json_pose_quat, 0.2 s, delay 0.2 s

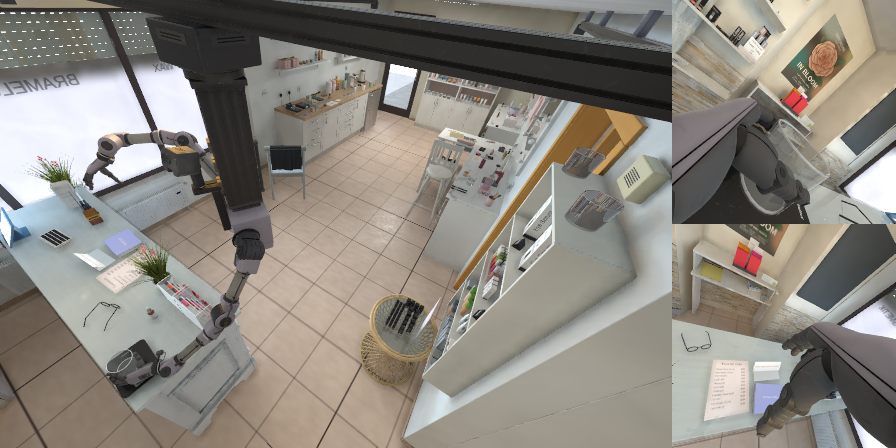R 592 -424 598, 0 0 -100, 100 0 0, 96, tips 15 -12 123, 26 105 124, 5 106 125, -16 106 122, -40 102 103. L 698 270 76, 61 -79 -9, -79 -60 -13, 90, tips 15 6 124, 25 -101 126, 5 -96 127, -15 -97 121, -38 -94 107. Base. Camera 100 1030 1401, -38 -62 -68, -88 46 7
{"right": {"position": [0.592, -0.424, 0.598], "rotation": [0.000, 0.707, 0.707, 0.000], "gripper": 0.096, "thumb": [0.015, -0.012, 0.123], "index": [0.026, 0.105, 0.124], "middle": [0.005, 0.106, 0.125], "ring": [-0.016, 0.106, 0.122], "little": [-0.040, 0.102, 0.103]}, "left": {"position": [0.698, 0.270, 0.076], "rotation": [0.257, 0.639, -0.367, 0.625], "gripper": 0.090, "thumb": [0.015, 0.006, 0.124], "index": [0.025, -0.101, 0.126], "middle": [0.005, -0.096, 0.127], "ring": [-0.015, -0.097, 0.121], "little": [-0.038, -0.094, 0.107]}, "base": [0.000, 0.000, 0.000]}

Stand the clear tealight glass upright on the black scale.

{"right": {"position": [0.592, -0.425, 0.598]}, "left": {"position": [0.697, 0.270, 0.076], "gripper": 0.091, "thumb": [0.015, 0.007, 0.124], "index": [0.026, -0.103, 0.125], "middle": [0.005, -0.097, 0.127], "ring": [-0.015, -0.099, 0.121], "little": [-0.038, -0.095, 0.107]}}
